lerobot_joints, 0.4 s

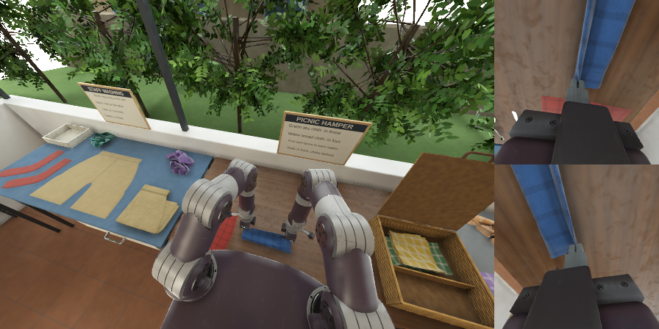R joints -15 64 25 97 2 -6 -76, 365 -110 54, 1 0 -100, 100 -3 1, 2. L joints -14 51 49 80 2 0 -79, 361 115 53, 0 0 -100, -100 2 0, 2. Torso joints 888. Base. Head 15 48. Camera 19 21 962, 64 17 -74, 26 -97 0
{"right_j1.pos": -14.6, "right_j2.pos": 63.7, "right_j3.pos": 24.6, "right_j4.pos": 96.9, "right_j5.pos": 2.2, "right_j6.pos": -5.8, "right_j7.pos": -76.0, "right_grip.pos": 2, "left_j1.pos": -13.9, "left_j2.pos": 51.0, "left_j3.pos": 49.3, "left_j4.pos": 79.7, "left_j5.pos": 2.0, "left_j6.pos": -0.3, "left_j7.pos": -79.3, "left_grip.pos": 2, "t1.pos": 887.5, "forward.pos": 0.0, "left.pos": 0.0, "turn_left.pos": 0.0, "pan.pos": 15.0, "tilt.pos": 48.1}

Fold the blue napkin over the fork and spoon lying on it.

{"right_j1.pos": -13.5, "right_j2.pos": 70.1, "right_j3.pos": 20.5, "right_j4.pos": 91.3, "right_j5.pos": 5.1, "right_j6.pos": -2.5, "right_j7.pos": -80.1, "right_grip.pos": 0, "left_j1.pos": -13.0, "left_j2.pos": 59.4, "left_j3.pos": 42.4, "left_j4.pos": 75.7, "left_j5.pos": -1.3, "left_j6.pos": 2.2, "left_j7.pos": -76.9, "left_grip.pos": 6, "t1.pos": 884.5, "forward.pos": 0.2, "left.pos": 0.0, "turn_left.pos": 0.0, "pan.pos": 15.0, "tilt.pos": 48.1}
